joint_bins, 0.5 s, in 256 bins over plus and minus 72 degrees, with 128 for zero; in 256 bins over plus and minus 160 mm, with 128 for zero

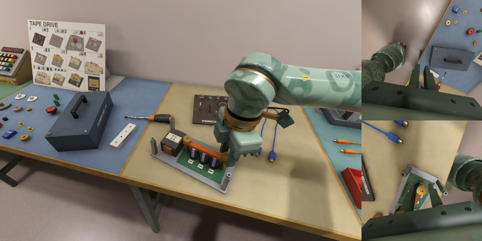R joints 108 36 -88 120 -122 113 128, 433 -120 918, 0 0 -100, -99 -16 0, 32. L joints 152 63 -107 101 -123 147 -110, 440 361 1124, 0 0 -100, 100 0 0, 12. Torso joints 217. Base. Head 0 43. Camera 204 0 1256, 73 0 -68, 0 -100 0

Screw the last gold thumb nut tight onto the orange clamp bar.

140 128 115 128 140 114 31 75 128 128 128 128 128 128 128 27 128 128 128 128 128 128
